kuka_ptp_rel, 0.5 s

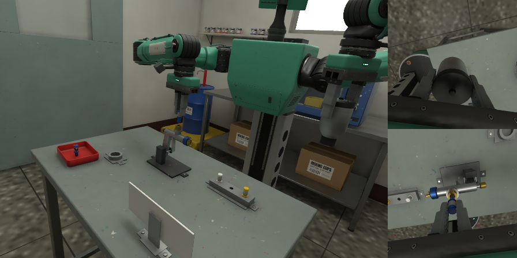R joints 89 27 -83 104 91 -97 77, 543 -60 228, 0 -1 -100, 0 -100 1, 14. L joints 137 67 -122 113 110 -94 108, 486 378 334, -1 0 -100, 91 -41 0, 58. Torso joints 635. Base. Camera 1076 467 436, -72 -61 -34, -67 73 10

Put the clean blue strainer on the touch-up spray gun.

R: PTP_REL {A1 -1.03, A2 0.19, A3 -0.57, A4 0.27, A5 -1.12, A6 0.80, A7 -0.02}
R: GRIP(9.4)
L: GRIP(48.6)
